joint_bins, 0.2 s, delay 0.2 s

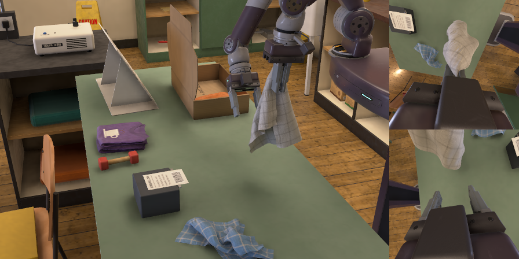R joints 11 24 49 81 55 50 -149, 434 -120 173, 1 64 -77, 100 1 3, 67. L joints -19 12 12 104 -2 46 -70, 426 72 334, 9 0 -100, -100 0 -9, 6. Torso joints 812. Base. Camera 924 1137 815, -22 -86 -47, -97 25 -1

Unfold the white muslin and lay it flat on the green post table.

128 128 128 128 128 128 128 181 128 128 128 128 128 128 128 4 128 128 128 128
